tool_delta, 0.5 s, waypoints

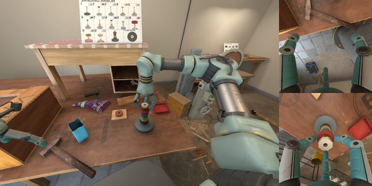R 33 354 418, 0 100 0, 93 0 36, 55, tips 0 -36 147, 31 18 147, -31 18 147. L -401 315 135, 0 100 0, 91 0 42, 142, tips 0 82 147, 71 -41 147, -71 -41 147. Base. Head -25 33. Camera 1301, 0 55 84, 100 0 0

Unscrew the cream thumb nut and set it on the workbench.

R500499500500500645499t500500500i500500500m500500500 L500501500500500500500 B500500501 E502500
